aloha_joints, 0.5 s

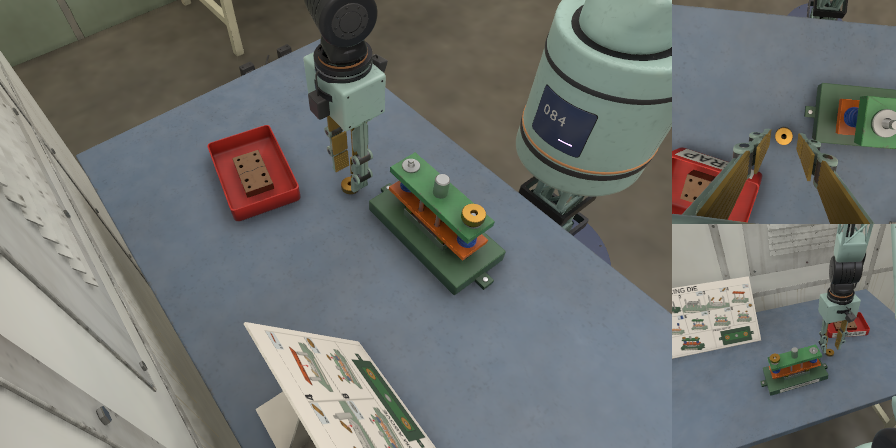R joints 17 41 133 1 6 -15, 555 -164 61, 0 0 -100, 6 100 0, 52. Torso joints 220. Base. Camera 929 376 790, -31 -50 -81, -81 59 -6
[0.303, 0.707, 2.329, 0.010, 0.109, -0.258, 0.30, 0.220, 0.000, 0.000, 0.000]

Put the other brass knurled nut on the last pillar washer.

[0.301, 0.727, 2.330, -0.043, 0.087, -0.204, 0.30, 0.220, 0.000, 0.000, 0.000]
